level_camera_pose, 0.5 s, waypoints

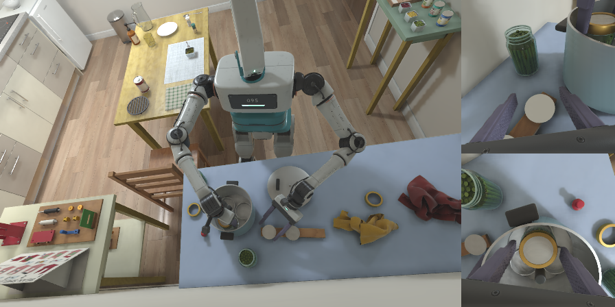R -220 1028 220, 0 100 0, -86 0 51, 86. L -34 1101 179, -62 60 -50, -63 0 78, 83. Base. Camera 1161, -17 87 47, 98 19 0
R445757305500600500414500551086 L492775295438560450437500578083 B500500500

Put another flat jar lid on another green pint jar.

L491782294438560450437500577083
